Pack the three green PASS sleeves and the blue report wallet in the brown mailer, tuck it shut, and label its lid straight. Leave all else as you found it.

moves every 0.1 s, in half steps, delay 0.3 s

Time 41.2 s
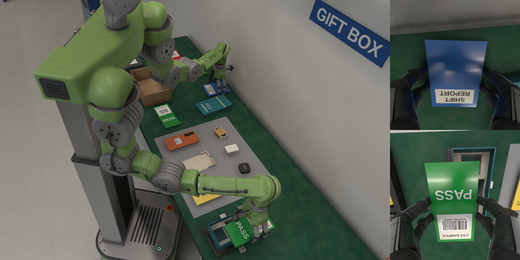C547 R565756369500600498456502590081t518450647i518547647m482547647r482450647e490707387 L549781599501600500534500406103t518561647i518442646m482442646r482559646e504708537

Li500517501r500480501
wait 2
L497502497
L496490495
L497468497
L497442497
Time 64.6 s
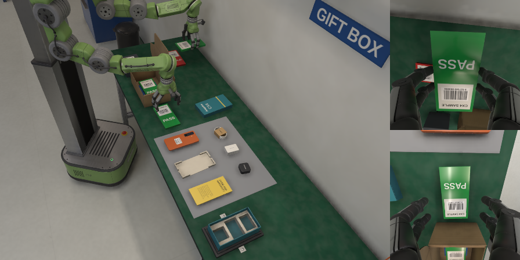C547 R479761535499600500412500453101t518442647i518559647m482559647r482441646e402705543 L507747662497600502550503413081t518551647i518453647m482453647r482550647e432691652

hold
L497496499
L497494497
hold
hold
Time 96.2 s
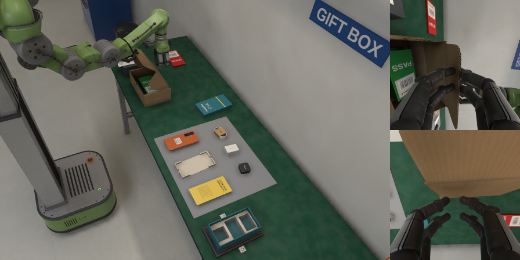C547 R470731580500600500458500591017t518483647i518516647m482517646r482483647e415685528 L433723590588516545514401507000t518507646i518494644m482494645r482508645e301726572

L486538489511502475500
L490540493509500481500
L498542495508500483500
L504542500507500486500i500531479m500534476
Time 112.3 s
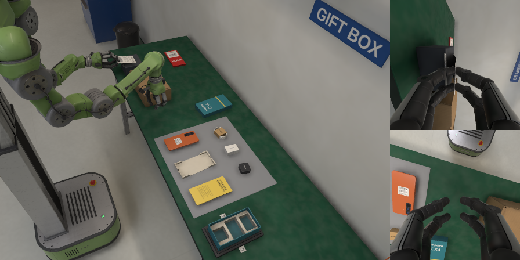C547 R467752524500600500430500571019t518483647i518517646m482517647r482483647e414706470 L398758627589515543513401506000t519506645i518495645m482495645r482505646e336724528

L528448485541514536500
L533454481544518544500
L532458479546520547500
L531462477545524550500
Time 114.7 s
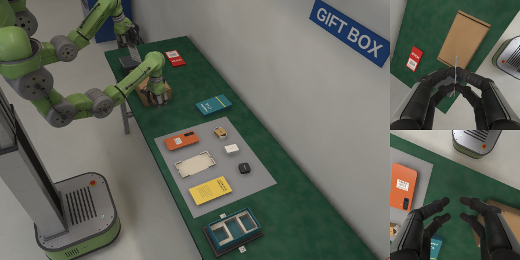C547 R468752524500600500425500566019t518483647i518517646m482517647r482483647e414706470 L429713595523597510439523425000t519506645i518495645m482495645r482505646e363691546

hold
hold
hold
hold
L498498496
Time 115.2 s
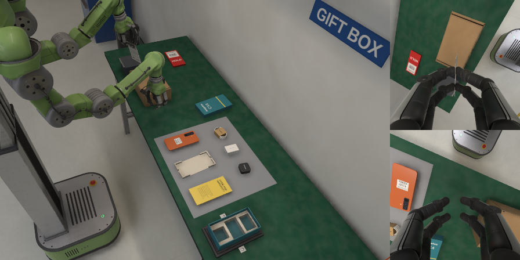C547 R467752524500600500425500566019t518483647i518517646m482517647r482483647e414706470 L430712594522597509436521426000t519506645i518495645m482495645r482505646e364689546

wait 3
B501506500
B502518501
B503530501
B505540501
Li501518490m501520489r501476486 B506548502
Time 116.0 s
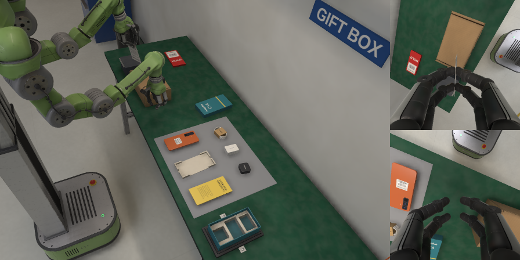C547 R467752526500600501425499566019t518483647i518517646m482517647r482483647e413706474 L429711595522597510436522427000t519506645i518495645m482495645r482505646e363689549

B506553502
B506554502
R499498494 B506552501
B506547501
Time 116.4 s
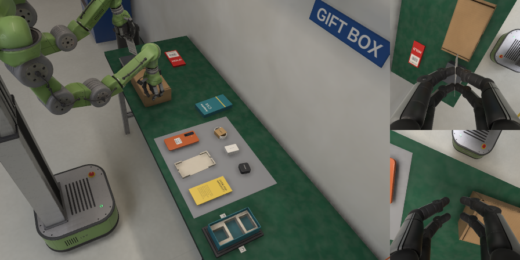C547 R459752548500600500424500565019t518483647i518517646m482517647r482483647e407706493 L421712617522597509436521426000t519506645i518495645m482495645r482505646e356689568

B505539501
B503529501
B502517501
hold
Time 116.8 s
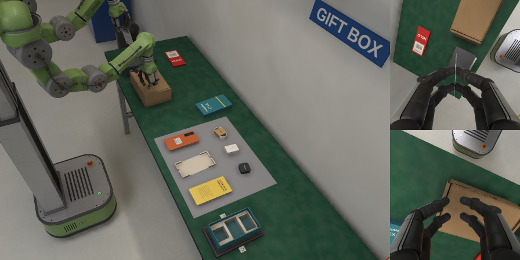C547 R452752568500600500424500565019t518483647i518517646m482517647r482483647e400706513 L414712637522597509436521426000t519506645i518495645m482495645r482505646e348689588

hold
hold
hold
hold
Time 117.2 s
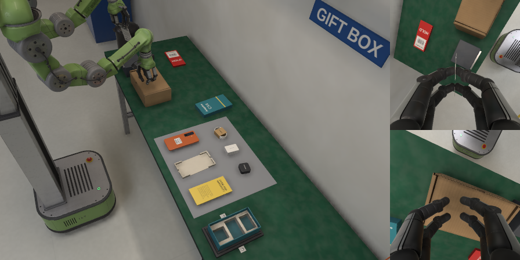C547 R451752572500600500424500565019t518483647i518517646m482517647r482483647e398706517 L412712641522597509437521426000t519506645i518495645m482495645r482505646e347689592

L496502506500500500500
L496500502
hold
hold
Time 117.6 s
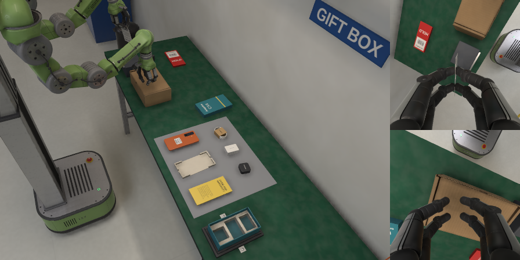C547 R451752571500600500424500565019t518483647i518517646m482517647r482483647e398706517 L412712640522597510437522426000t519506645i518495645m482495645r482505646e347689592

R502496495500490500500 L505502487505510498500
R505496496500476500500 L509508481511522495500t499485492i501518491m501520489r501476486
R506494495500456500500 L515516469520538491500
R508490494500440500500 L522522457528550489500
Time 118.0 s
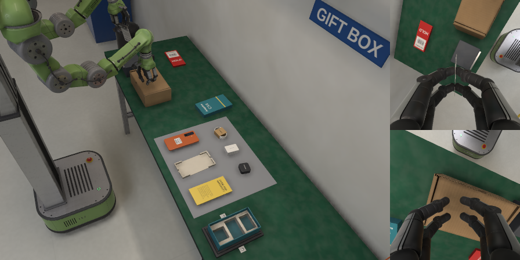C547 R451752571500600500422500563019t518483647i518517646m482517647r482483647e398705517 L413712640523597511434523428000t519506645i518495645m482495645r482505646e347691591

R510488493502432499500 L525526449534556489500
R511488491502426499500 L526524446537560490500
R513488490500424500500 L525524444541560492500
R512488492500424500500 L525524444545558493500
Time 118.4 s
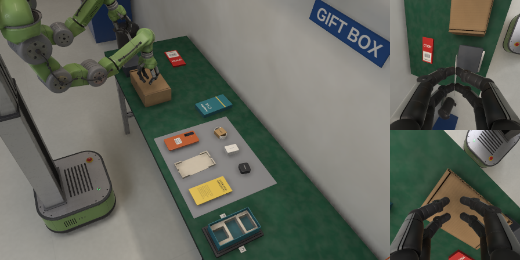C547 R453750571500600500403500526019t518483647i518517646m482517647r482483647e399703517 L418717632534592520417540461000t518505645i518495646m482495645r482505646e343703585

R513488494500422500500 L523524445548556494500
R513488494500422500500 L522522446548554495500
R513488494501424497500 L519524445552552498500
R512488492501424497500 L519522445556552498500
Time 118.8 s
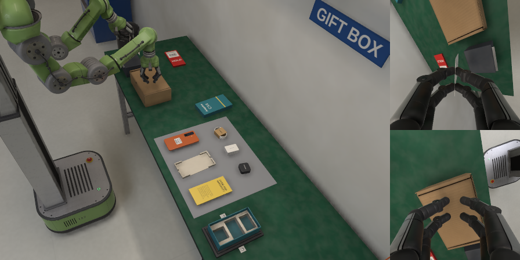C547 R456748569500600500403500476019t518483647i518517646m482517647r482483647e401700517 L423721622548583529412548507000t518505645i518495646m482495645r482505646e338713579

R511488491500422500500 L515522447560550501500
R512488492500422500500 L514522449561548503500
R513488494500424500500 L513522452563546504500
R513488494500424500500 L511524457567544507500
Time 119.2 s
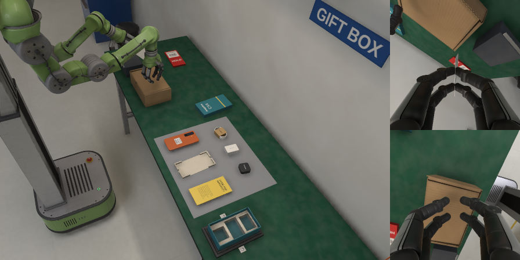C547 R459746568500600500439500421019t518483647i518517646m482517647r482483647e403695517 L429727610563567540428530562000t518505645i518495646m482495645r482505646e325724570

R513488494502424499500 L510524460570542508500
R510488493502424499500 L509524463570540510500
R510488493499426498500 L508526465571536511500
R510490493499434498500 L509528467574534512500
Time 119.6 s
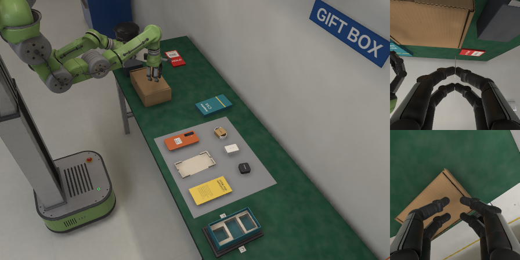C547 R462744567499600500485500401019t518483647i518517646m482517647r482483647e404692517 L432731602572552546450494586000t518505645i518495646m482495645r482505646e317727569

R506492495500452500500 L512528468575532514500
R505494498500468500500 L514528467573528515500
R501496497500484500500 L515528467573526515500
L517530466576524516500
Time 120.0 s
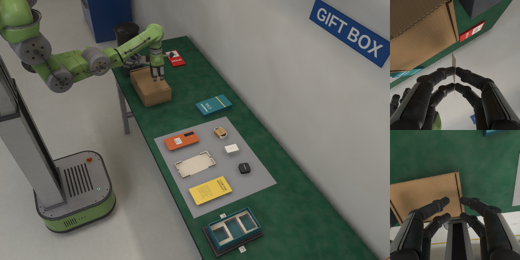C547 R465741566500600500539500408019t518483647i518517646m482517647r482483647e406687516 L436737593581532548480437575000t518505645i518495646m482495645r482505646e309729570

L517530466573520515500
L515528467568516513500
L513520474551510510500
L508512483531506506500
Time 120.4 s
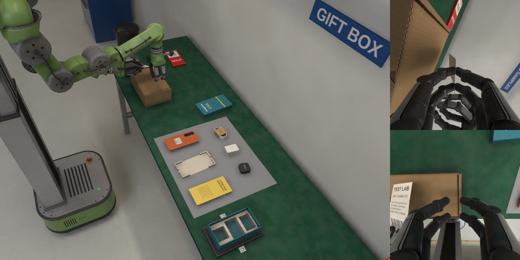C547 R465741566500600500546500411019t518483647i518517646m482517647r482483647e406687517 L439742587586518547499407537000t518505645i518495646m482495645r482505646e309730571

L503506492516504501500
Lt500484491
L497498499
hold
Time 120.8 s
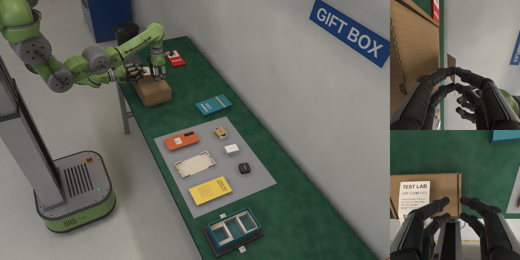C547 R465741566500600500545500411019t518483647i518517646m482517647r482483647e406687517 L442746582589508546508400504000t518505645i518495646m482495645r482505646e312731571

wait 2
L498500501
L499500503
hold
L497498499
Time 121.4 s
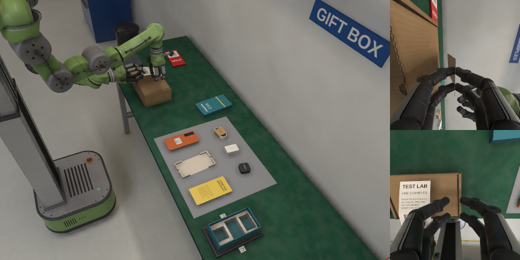C547 R465741566500600500545500411019t518483647i518517646m482517647r482483647e406687516 L442746582589508545507400504000t518505645i518494646m482495645r482505646e312731571

hold
hold
R500498500 L498498501
L499498503500502500500
R499500503 L498498505501506502500
